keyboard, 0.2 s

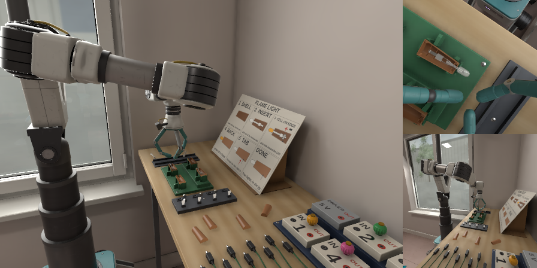R -109 467 995, -1 100 -6, -40 5 92, 20, tips 0 -16 167, 14 8 168, -15 8 167. Base. Camera 492, 0 33 95, 100 0 0

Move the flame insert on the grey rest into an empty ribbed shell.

> d4 f1 w9 e18 l1 x1
